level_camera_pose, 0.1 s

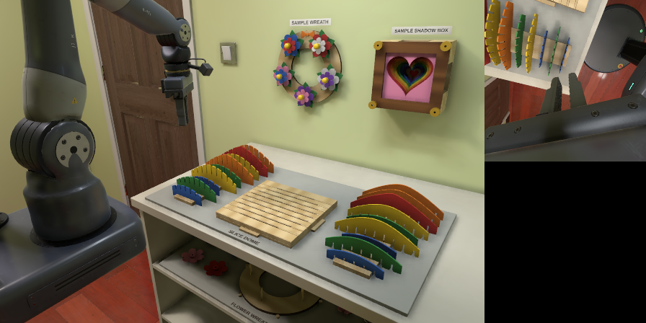R -172 256 932, 0 100 0, -11 0 -99, 14. Base. Camera 518, -2 38 92, 100 5 0
R457564483500600500489500401014 B500500500

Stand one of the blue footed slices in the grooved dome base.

R456569485500600500474500404014
